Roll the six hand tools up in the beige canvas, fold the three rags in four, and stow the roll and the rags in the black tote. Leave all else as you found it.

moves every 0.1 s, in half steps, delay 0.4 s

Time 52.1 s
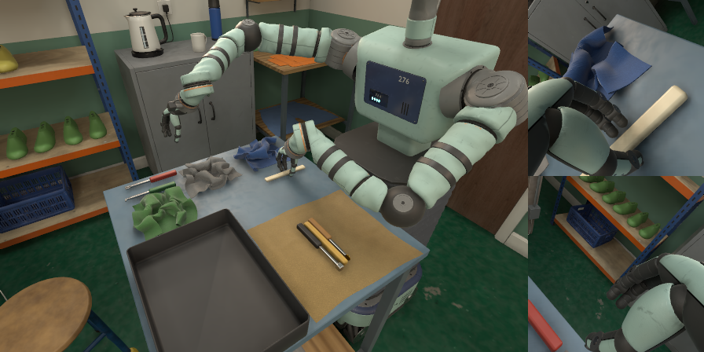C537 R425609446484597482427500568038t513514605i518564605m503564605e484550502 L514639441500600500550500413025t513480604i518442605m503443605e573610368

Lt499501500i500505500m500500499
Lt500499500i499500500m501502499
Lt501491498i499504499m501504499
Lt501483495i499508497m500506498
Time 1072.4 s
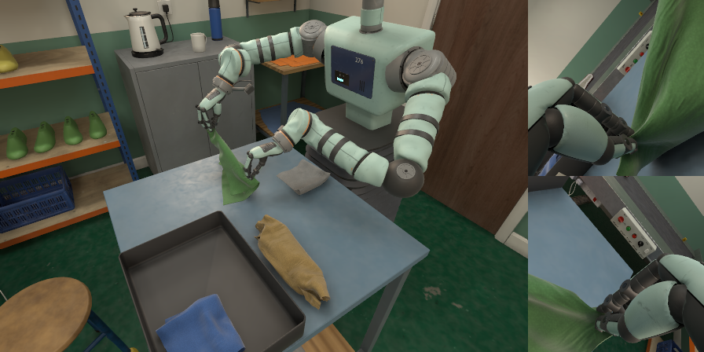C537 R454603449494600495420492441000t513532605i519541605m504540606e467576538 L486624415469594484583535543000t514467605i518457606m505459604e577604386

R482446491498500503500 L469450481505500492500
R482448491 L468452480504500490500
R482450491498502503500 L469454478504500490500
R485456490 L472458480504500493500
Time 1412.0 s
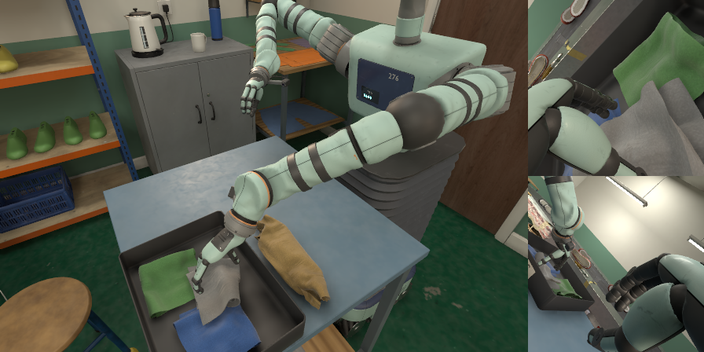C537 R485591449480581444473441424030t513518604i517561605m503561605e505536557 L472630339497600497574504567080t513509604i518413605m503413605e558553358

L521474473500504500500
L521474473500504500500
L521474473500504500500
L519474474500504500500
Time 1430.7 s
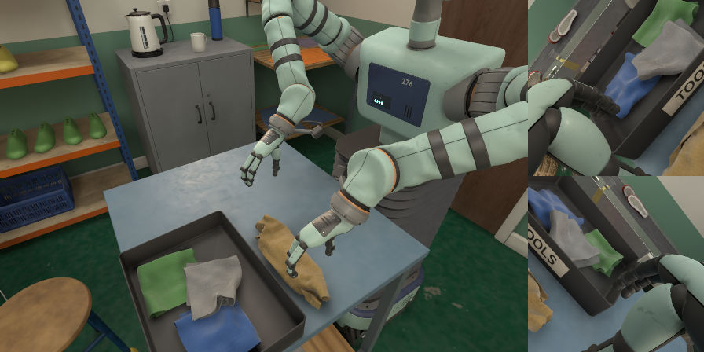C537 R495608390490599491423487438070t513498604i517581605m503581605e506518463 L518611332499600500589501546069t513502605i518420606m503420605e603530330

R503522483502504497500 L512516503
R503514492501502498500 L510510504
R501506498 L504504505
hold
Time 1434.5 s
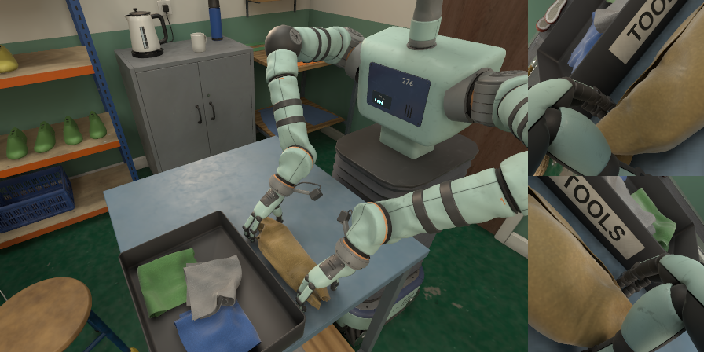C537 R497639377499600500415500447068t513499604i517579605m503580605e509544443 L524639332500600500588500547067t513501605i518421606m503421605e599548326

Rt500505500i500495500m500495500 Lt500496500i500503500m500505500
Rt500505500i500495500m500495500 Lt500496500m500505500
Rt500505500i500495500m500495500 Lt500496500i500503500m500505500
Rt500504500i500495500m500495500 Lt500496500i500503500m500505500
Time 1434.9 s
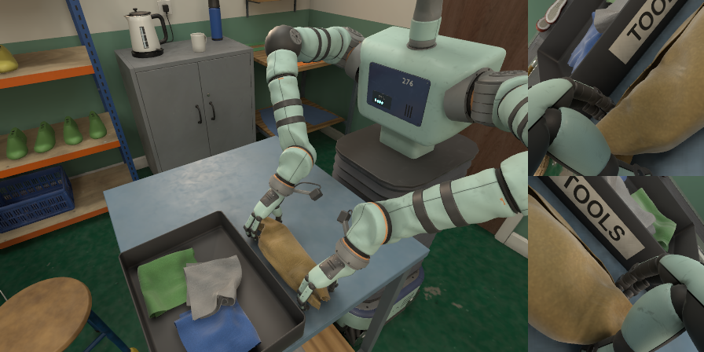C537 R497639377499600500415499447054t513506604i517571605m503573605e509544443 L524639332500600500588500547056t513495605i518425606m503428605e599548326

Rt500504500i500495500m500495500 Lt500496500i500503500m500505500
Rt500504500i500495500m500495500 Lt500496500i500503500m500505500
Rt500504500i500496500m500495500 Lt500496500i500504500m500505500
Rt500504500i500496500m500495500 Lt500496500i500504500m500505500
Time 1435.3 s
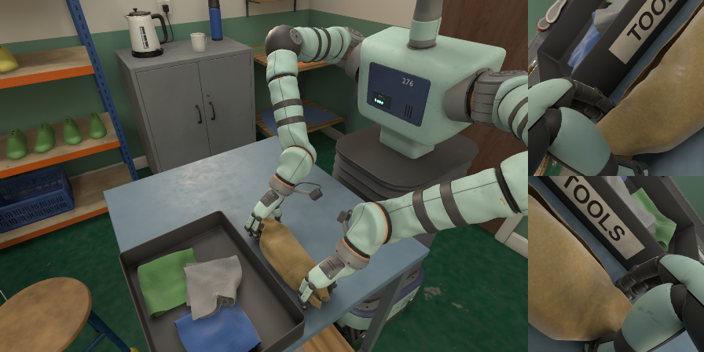C537 R497639377499600500415499447042t513511604i517565605m503567605e509544443 L524639332500600500588500547047t513490605i518428606m503434605e599548326

Rt500504500i500496500m500495500 Lt500496500i500505500m500505500
Rt500504500i500496500m500495500 Lt500496500i500506500m500505500
Rt500505500i500495500m500495500 Lt500496500i500506500m500506500
Rt500505500i500495500m500494500 Lt500495500i500507500m500506500
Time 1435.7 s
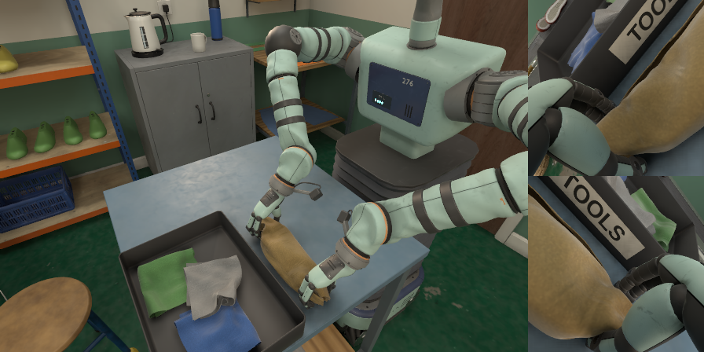C537 R497639377499600500415499447030t513516604i517558605m503560605e509544443 L524639332500600500588500547036t513485605i518433606m503441605e599548326

R500498500t500505500i500495500m500494500 Lt500495500i500507500m500506500
Rt500505500i500495500m500494500 Lt500495500i500507500m500506500
R501498503t500505500i500495500m500494500 Lt500495500i500507500m500506500
Rt500506500i500494500m500494500 Lt500495500i500507500m500506500
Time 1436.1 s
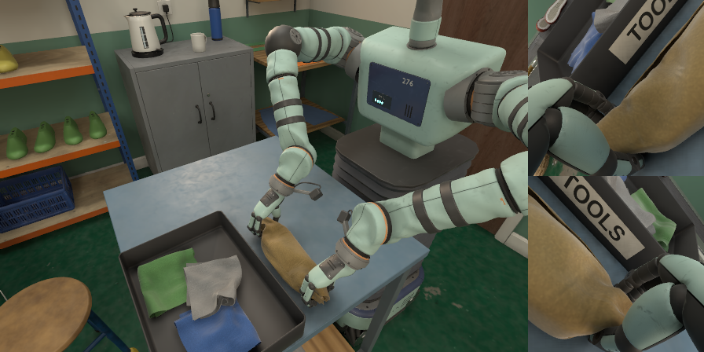C537 R497639377499600500415500447022t513520605i517554605m503554606e509544443 L524639332500600500588500547026t513481605i518439606m503446606e599548326

Rt500506500i500494500m500494500 Lt500495499i500507499m500506499
R501498503t500507499i500494499m500494499 Lt500494499i500508499m500506499
Rt500507499i500493498m500494499 Lt500495500i500507500m500505500
Li500505500
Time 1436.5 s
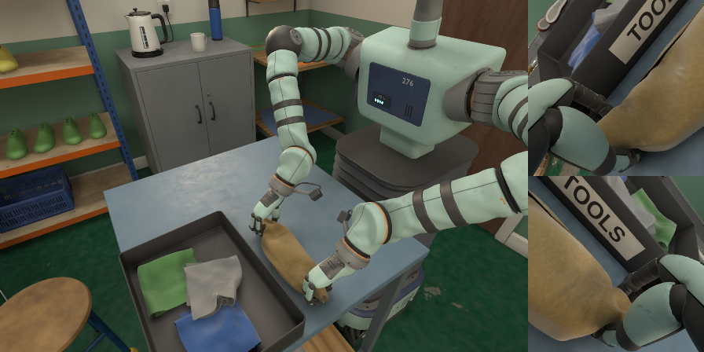C537 R497639377499600500415500447010t513525605i517548606m503547606e509544443 L524639332500600500588500547013t513476605i518447606m503454606e599548326

Rt501515495i499491496m501495497 Lt500499500i500506499m500503499
Rt503528488i498483492m501490494 Lt500491498i500506498m500504498
Rt504537481i498477488m501487492 Lt502478492i498514494m501508495
Lt503467485i497520490m502512493
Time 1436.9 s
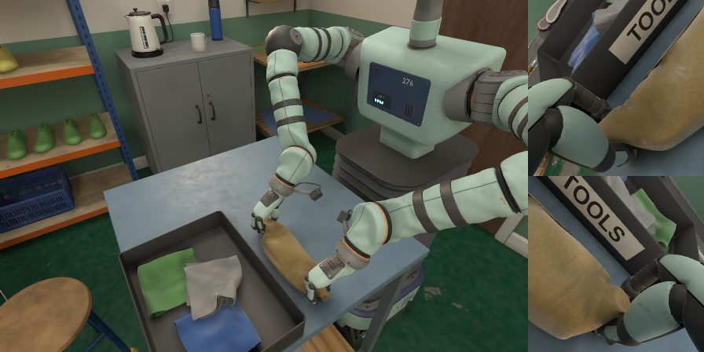C537 R497639377499600500415500447003t513528605i517543606m503542606e509544443 L524639332500600500588500547002t513472605i518455606m503459606e599548326

Lt504463481i495522488m502514492
Ri497477487
Rm501486492
Li496522487m502514491
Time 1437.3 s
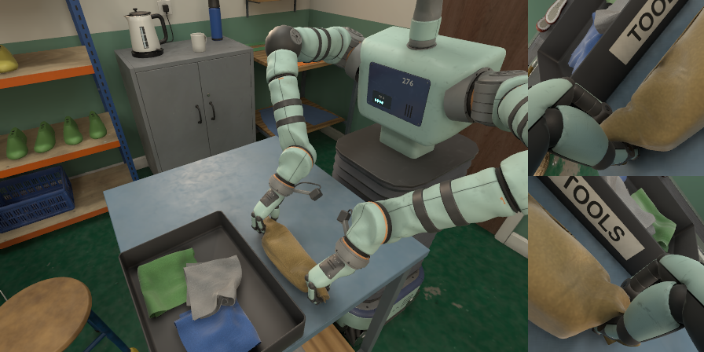C537 R497639377499600500415500447000t514529605i518542605m505541606e509544443 L524639332500600500588500547000t513472605i520458605m503460606e599548326

hold
Rt504537480
hold
hold
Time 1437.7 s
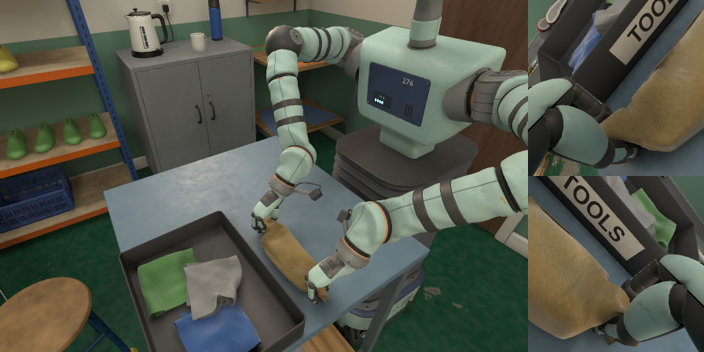C537 R497639377499600500415499447000t513529605i518541605m504541606e509544443 L524639332500600500588500547000t513471605i518458605m503459607e599547326

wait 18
R501490503 L502492501
R501482503 L502482501
R501478503e504484500 L501476503
R501474503 L501474503
R502472504 L502474504
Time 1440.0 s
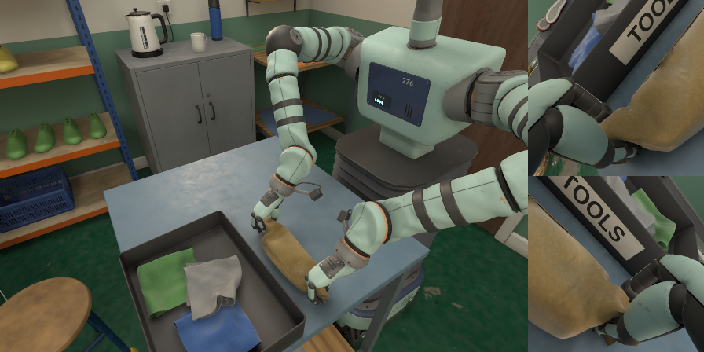C537 R497639377499600500415500447000t513529605i518541605m503540606e509544443 L524639332500600500588500547000t513471605i518458605m502459607e599548326

R502472504 L502472504
R501474503 L501472503
R501474503 L501474503
R500474504 L501474503
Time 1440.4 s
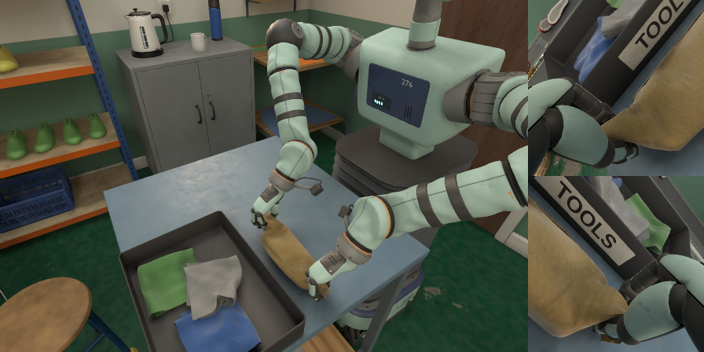C537 R497635377499600500415499447000t513529605i518542605m503540606e509540443 L524635332500600500588500547000t513471605i518458605m502460607e600545326

R500474504 L501474503
R501474503 L501474503e499482506
R501474503 L501474503
R501476503 L502476504
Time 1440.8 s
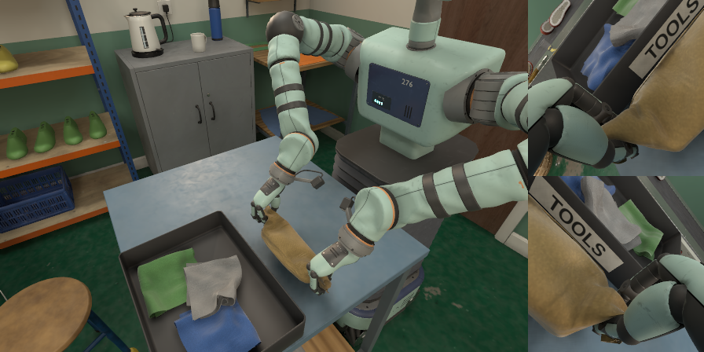C537 R497630377499600500415499447000t513529605i518542605m503540606e510536445 L524630332500600500588500547000t513471605i518458605m502460607e602542326

R502478504 L501480503
R502486504 L501486503
hold
hold
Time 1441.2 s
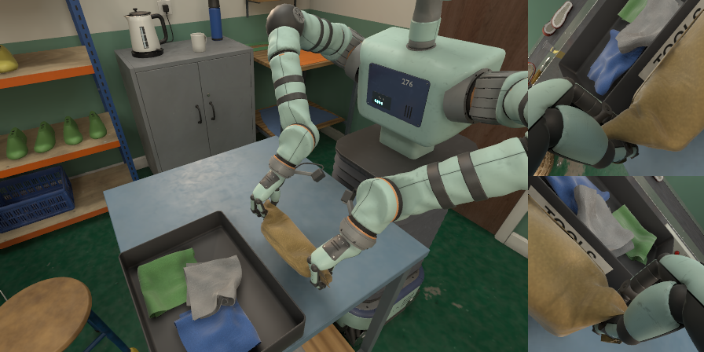C537 R496625377499600500415499447000t513529605i518542605m503540606e510533446 L524625332500600500588500547000t513471605i518458605m502460607e603538327

hold
hold
hold
R501490503 L502490501
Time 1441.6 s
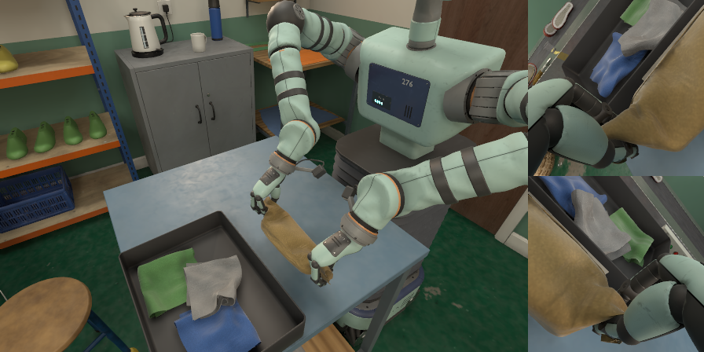C537 R497623377499600500415499447000t513529605i518542605m503540606e510531447 L524623332500600500588500547000t513471605i518458605m502460607e604537327

R501482503 L502482501
R501474503 L501474503
R499468502 L501470503
R498466503 L501466503
R498464503 L499464502
R496466500 L496468500
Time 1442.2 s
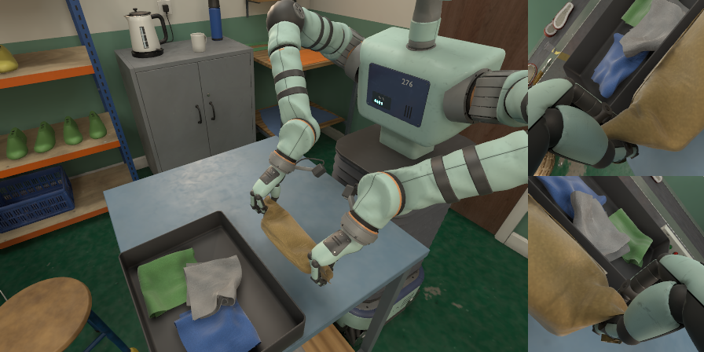C537 R497622377499600500415500447000t513529605i518542605m503540606e510530447 L524622332500600500588500547000t513471605i518458605m502460607e604536328

R492470497 L492472497
R488476497 L488476497
R483482497 L484480495
R480486495 L480486495e479494508
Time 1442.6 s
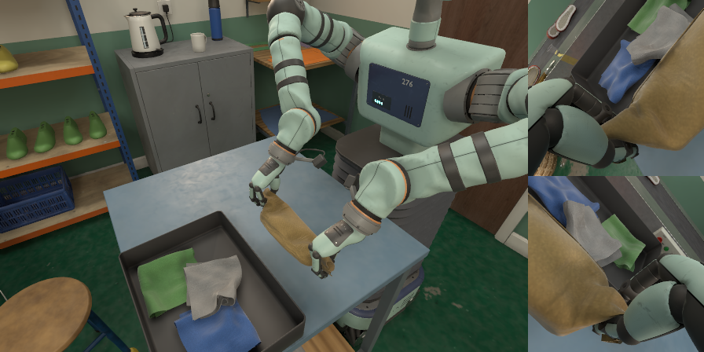C537 R496615377499600500415499447000t513529605i518542605m503540606e510527449 L523615332500600500588500547000t513471605i518458605m502460607e606532328

R476490492 L476490492e470496510
R473494490 L475492491
R471496489 L473494490
R471496489 L473496490
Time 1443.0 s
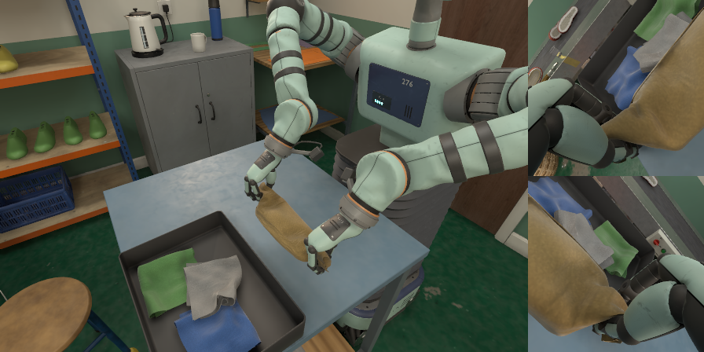C537 R493611375499600500415500447000t513529605i518542605m503540606e510526451 L521611331500600500588500547000t513471605i518458605m502460607e606530329

R471494489 L473496490
R471496489e495522490 L473496490
R473496490e496524491 L473496490
R472496492e495526490 L473496490
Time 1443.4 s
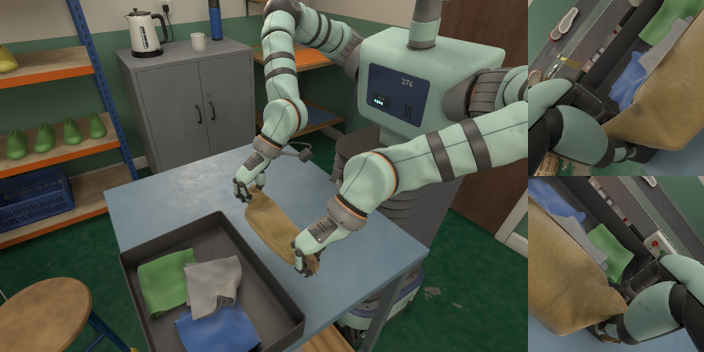C537 R486610372500600500415500447000t513529605i518542605m503540606e507530450 L514610328500600500588500547000t513471605i518458605m502460607e599530331

R470496491498500499500 L473494490
R471494489 L473494490
R471496489 L471496489
R471496489 L471496489
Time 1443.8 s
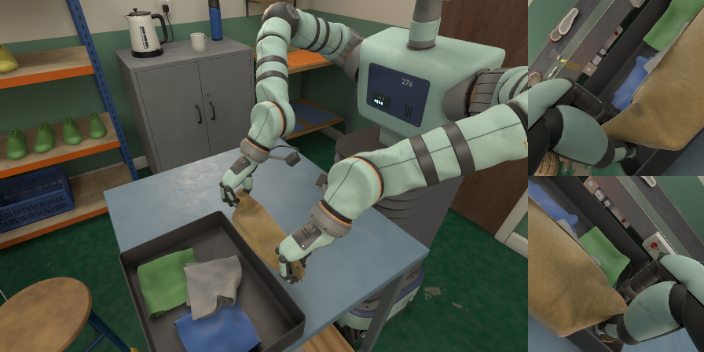C537 R481610369499600500415500447000t513529605i518542605m503540606e507533449 L508610325500600500588500547000t513471605i518458605m502460607e595531332

R473496490 L473496490
R475498491 L478498491
R476500492 L479500492
R482504496 L483506494
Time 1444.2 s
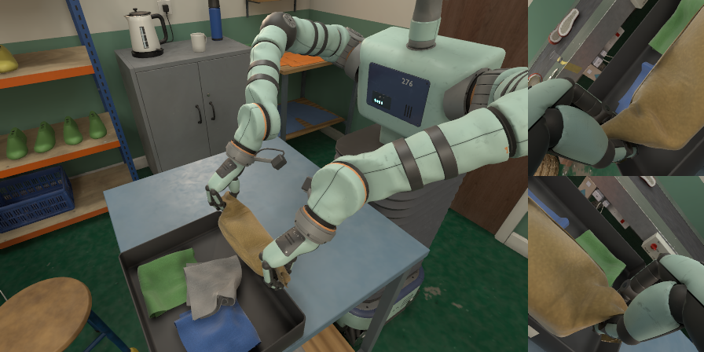C537 R474610366500600500415500447000t513529605i518542605m503540606e506538448 L502610322500600500588500547000t513471605i518458605m502460607e590534334

R485510498 L485510498
R489516498 L489514498
R494518501 L494520499
R499524502 L499524502
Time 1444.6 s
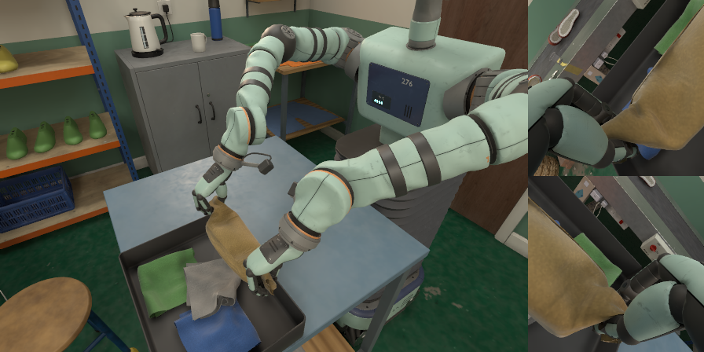C537 R468611363500600500415500447000t513529605i518542605m503540606e506544446 L496611319500600500588500547000t513471605i518458605m502460607e585537335

R502526504 L502526504
R501524506 L502524504
R501520506 L502522504
R504516505 L502516504e488514504
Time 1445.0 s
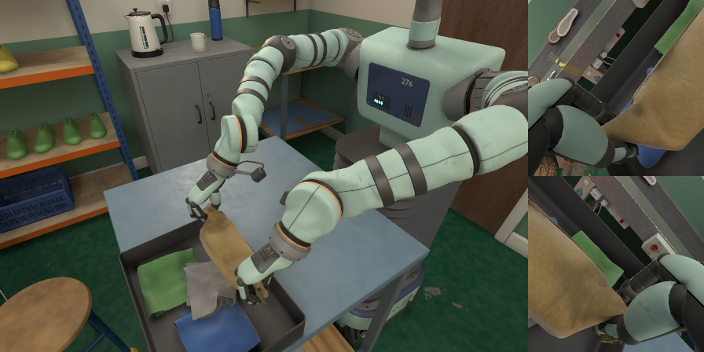C537 R465615362500600500415500447000t513529605i518542605m503540606e506550444 L493615318500600500588500547000t513471605i518458605m502460607e582541335

R504510505 L502510504e488512504
R502502504 Le491508504
hold
R503496507
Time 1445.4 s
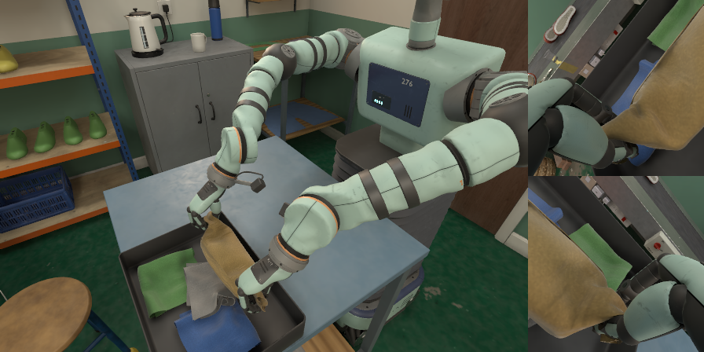C537 R464621362500600500415500447000t513529605i518542605m503540606e507554443 L493621318500600500588500547000t513471605i518458605m502460607e581545335

hold
hold
hold
hold
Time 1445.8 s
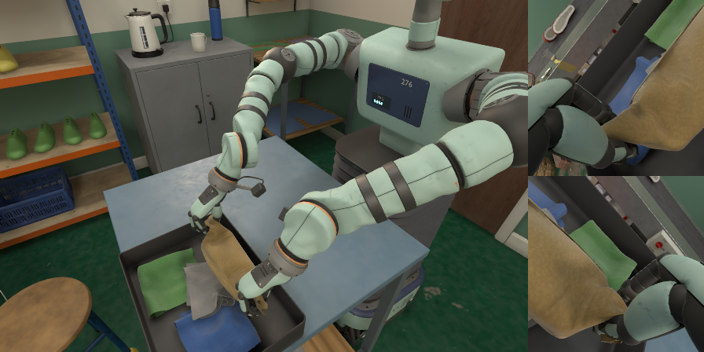C537 R465623362500600500415500447000t513529605i518542605m503540606e507556442 L493623318500600500588500547000t513471605i518458605m502460607e580545336

hold
R503494507 L504496505
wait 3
R504500505 L504500505
R506504506 L506504506
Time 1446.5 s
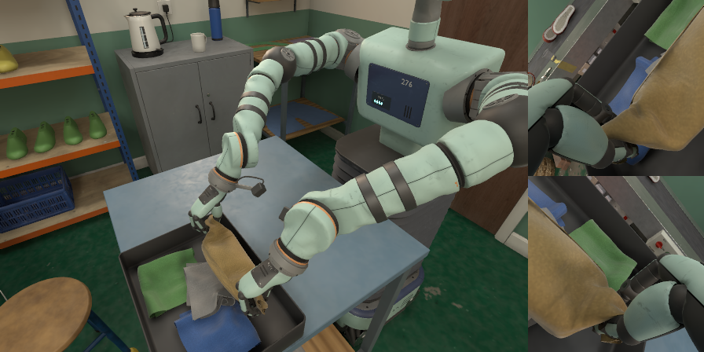C537 R465623362500600500415500447000t513529605i518542605m503540606e506555443 L493623318500600500588500547000t513471605i518458605m502460607e580545336

R505506508 L506506506
R505508508 L506508506
R505508508 L504508505
R504508505 L504508505
R502508504 L504508505
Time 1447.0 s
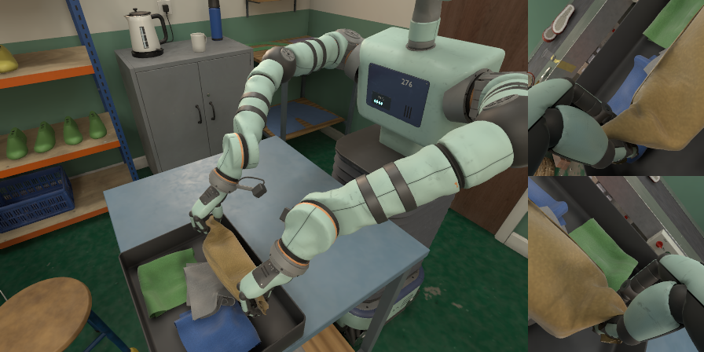C537 R465624362500600500415500447000t513529605i518542605m503540606e506555443 L493624318500600500588500547000t513471605i518458605m502460607e580545336

R501508506 L502508504
R501506506e506514490 L502508504
R502506504 L502508504
R504506505 L503506502
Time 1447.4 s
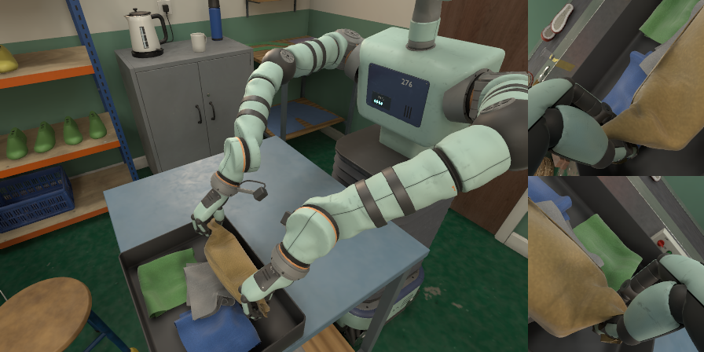C537 R466627362500600500415500447000t513529605i518542605m503540606e506557443 L494627319500600500588500547000t513471605i518458605m502460607e579546336

R504508505 L502508504
R501508506 L502508504
R501508506 L502508504
R504508505 L502508504
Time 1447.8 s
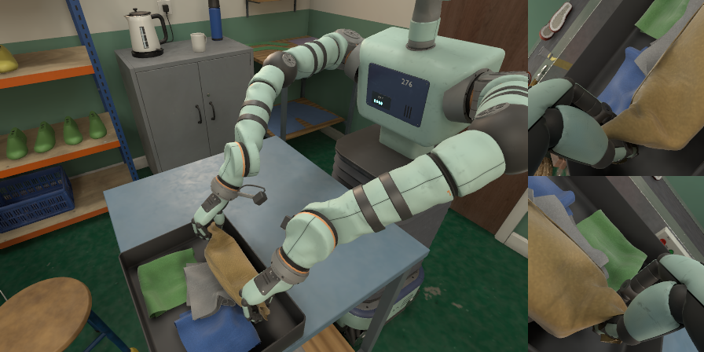C537 R465630362500600500415500447000t513529605i518542605m503540606e507558442 L494630319500600500588500547000t513471605i518458605m502460607e579548336

R504508505 L502508504
R501508506 L504508505
R501506506 L504506505
R502502504 L502502504
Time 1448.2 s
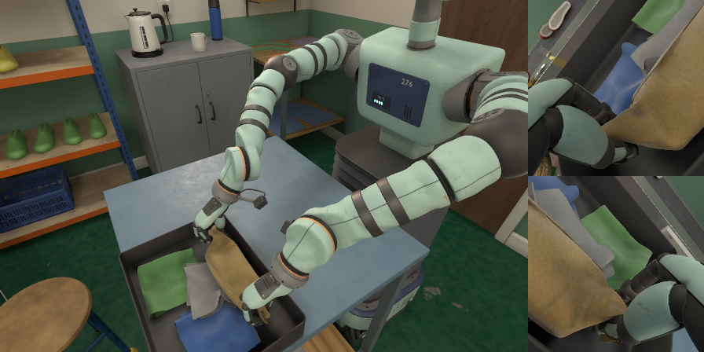C537 R465633362500600500415500447000t513529605i518542605m503540606e508561442 L494633318500600500588500547000t513471605i518458605m502460607e578550336

hold
hold
hold
R503498507 L502498504
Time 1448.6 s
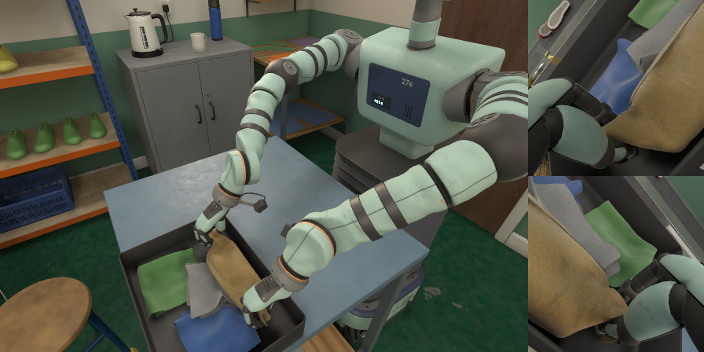C537 R465635362500600500415500447000t513529605i518542605m503540606e508563441 L494635319500600500588500547000t513471605i518458605m502459607e578552336

R503500507 L502500504
R502502504 L502500504
L501500503
hold
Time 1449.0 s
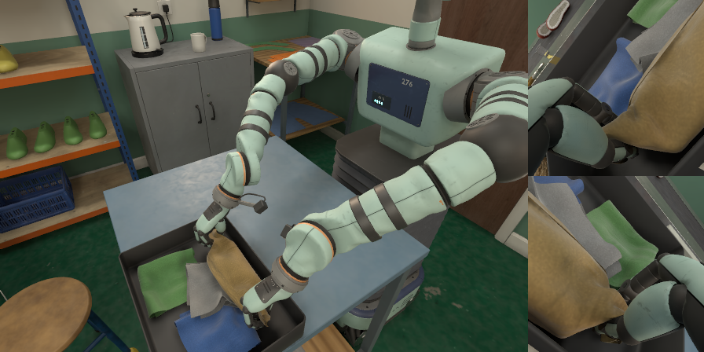C537 R465635362500600500415500447000t513529605i518542605m503540606e508563441 L494635319500600500588500547000t513471605i518458605m502459607e578552336

R501496506 L502496504
hold
hold
Rt504536481 Li496522488
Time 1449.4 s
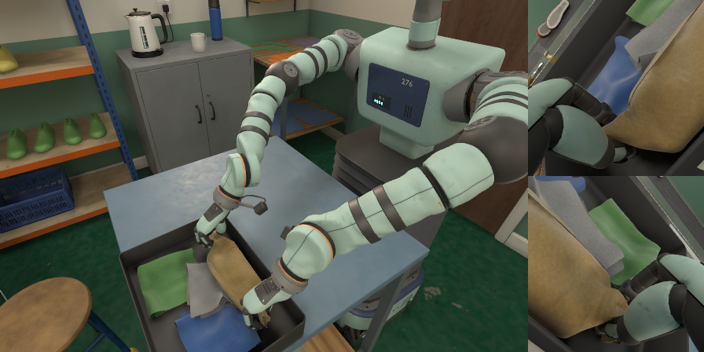C537 R466636362500600500415500447000t513529605i518542605m503540606e508564441 L494636318500600500588500547000t513471605i518458605m502459607e577553336

Rt502526488i498487493m501496496 Lt503475489i498512494m501505495
Rt500503497i500507500m500513500 Lt501498497i499493500m500489499
Rt499486500i500520501m500522500 Lt500514499i500480501m500480500
Rt499481500i500523500m501519500 Lt500519500i501479500m501478500
Ri499518499m501515499 Li501482499m502484499
Rt500493500i499508499 Lt500507500i500493499m501493499
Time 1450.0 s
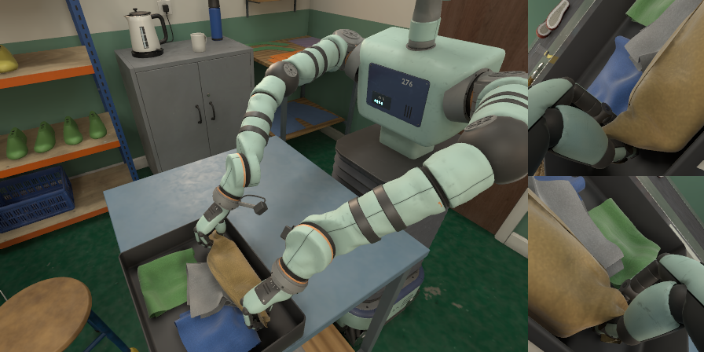C537 R465637362500600500415500447000t513529605i518542605m503541606e508564441 L494636319500600500588500547000t513470605i518458605m502459606e577553336

Rm500503500
hold
hold
Ri500499500
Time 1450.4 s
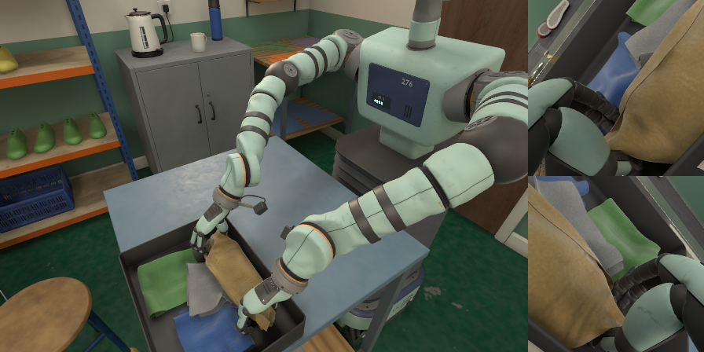C537 R465637362500600500415500447036t512515605i518564606m503562605e508564441 L494636319500600500588500547035t512485604i518437606m503437606e577552336

hold
L504496505
hold
L502494504
R502494504
hold
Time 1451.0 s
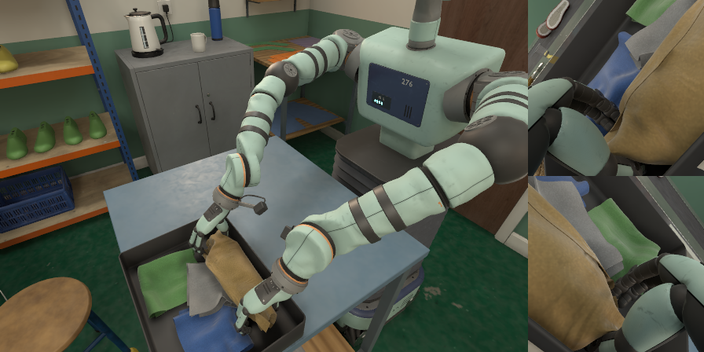C537 R465637362500600500415500447041t512513605i517566605m503566605e508564441 L494636319500600500588500547039t513487604i518435605m503435605e577552336

L504496505
hold
hold
R503494507
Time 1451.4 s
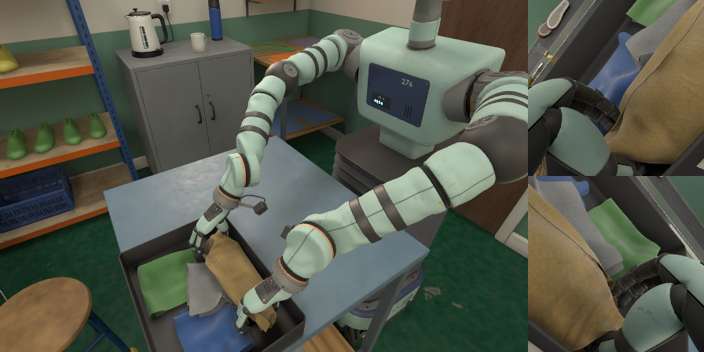C537 R465636362500600500415500447040t512513605i517565605m503566605e508564441 L494636319500600500588500547039t513487604i518435605m503435605e577552336

L502494504
hold
R502496504 L503496507
L503496507
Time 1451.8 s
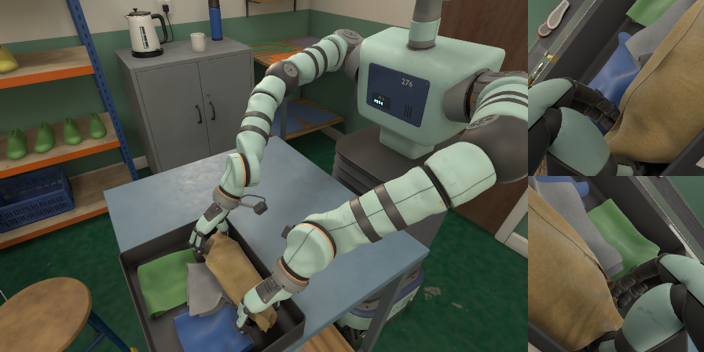C537 R465636362500600500415500447040t512513605i517565605m503566605e508564441 L494636319500600500588500547039t513487604i518435605m503435605e578552336

hold
R504494505
hold
hold
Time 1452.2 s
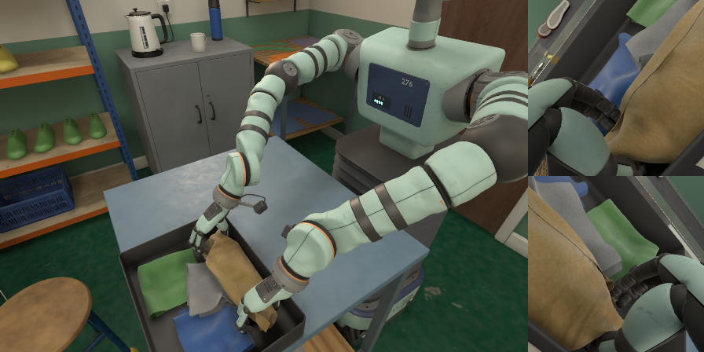C537 R465636362500600500415500447040t512513605i517565605m503566605e508564441 L494636319500600500588500547039t513487604i518435605m503435605e578552336

hold
R500494507t500497500i500503500m500503500 L505492503t500503500i500497500m500497500
R502490508 L506490501
R504488509 L507490500
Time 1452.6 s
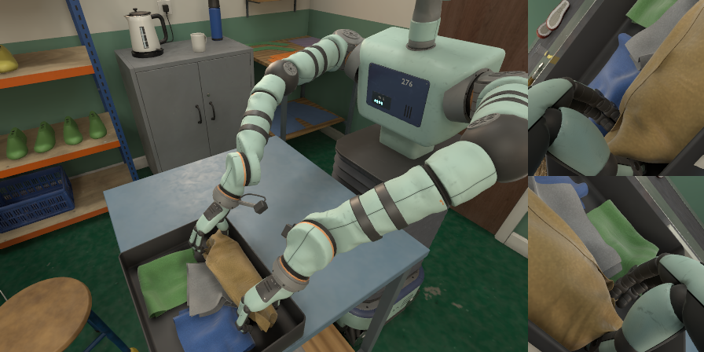C537 R466636362500600500415500447040t512513605i517565605m503566605e508563441 L494635319500600500588500547039t513487604i518435605m503435605e578552336

R501488510 L506488501
R501486510 L506486501
R499484509 L507484500
R499484509 L506482499
R501482510 L504482500
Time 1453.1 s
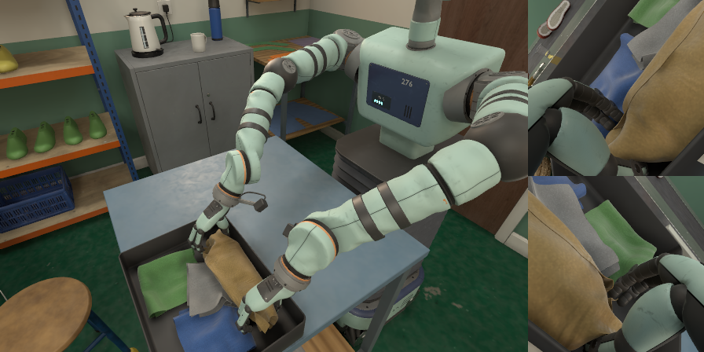C537 R466635363500600500415500447045t512510605i518568605m503568605e507562442 L495634319500600500588500547044t512489604i518432605m503432605e579551336

R501482510 L504482500
R499482509 L506482501
R500482507 L506482501
R500482507 L504482500
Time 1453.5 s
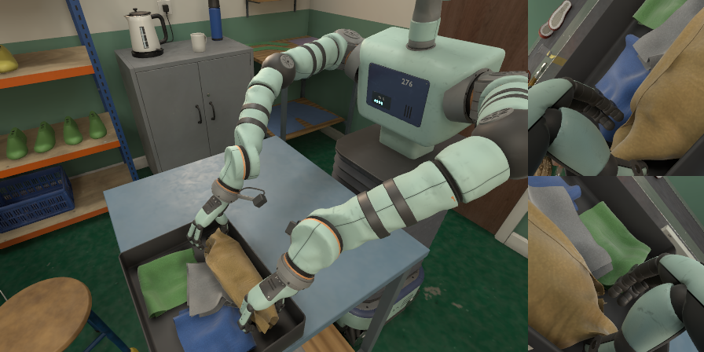C537 R465632364500600500415500447046t512510605i518568605m503568605e506559443 L496632318500600500588500547045t512489604i518432605m503432605e580549335

R500478507 L504478500e498490503
R501472506 L504472500
R503468507 L503470502
R501468506e503486499 L503470502
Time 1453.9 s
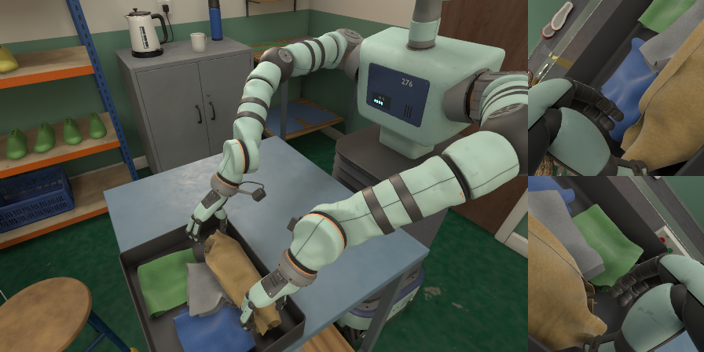C537 R465629365500600500415500447046t512510605i518568605m503568605e505556445 L497629317500600500588500547045t512489604i518432605m503432605e582547334

R501470506 L502468504
R502470504 L502470504
R501474506 L502474504
R500478504 L501476503
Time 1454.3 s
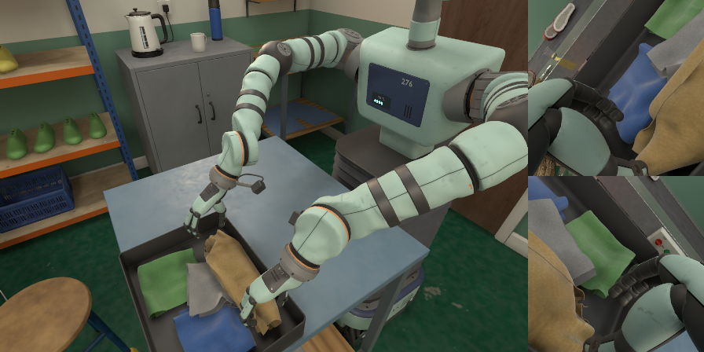C537 R464624366500600500415500447046t512510605i518568605m503568605e504552446 L497624317500600500588500547045t512489604i518432605m503432605e583544334

R500486504
hold
R502496504
hold
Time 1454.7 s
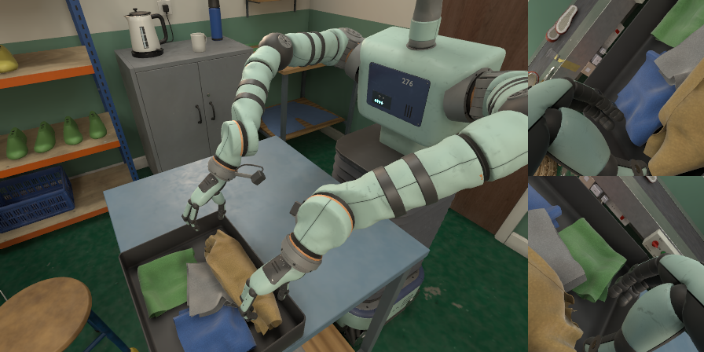C537 R464618366500600500415500447046t512510605i518568605m503568605e504548447 L497618317500600500588500547045t512489604i518432605m503432605e585541334

hold
Le505528489
Le515548479
Le518556478
Le514564481
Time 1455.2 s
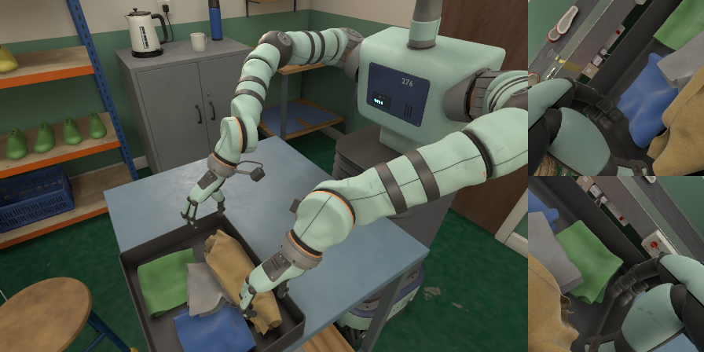C537 R464617366500600500415500447046t512510605i518568605m503568605e504547447 L497617316500600500588500547045t512489604i518432605m503432605e585540334

Le514564485
L501496503e511564490
L500494504e506566494
Le503566499
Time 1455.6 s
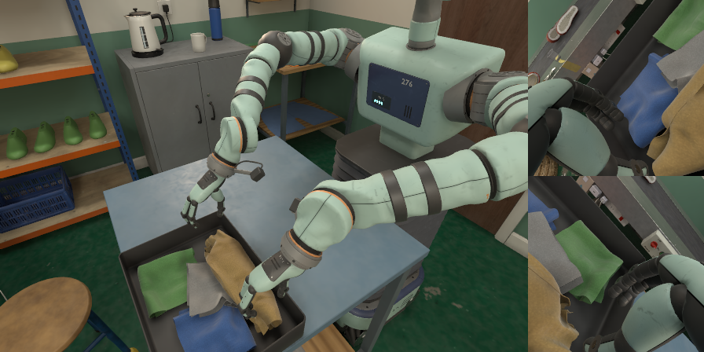C537 R464617366500600500415500447046t512510605i518568605m503568605e504547447 L497617317500600500588500547045t512489604i518432605m503432605e588548330

L501496503e502568504
Le497570508
L501496503e494570513
Le490568520
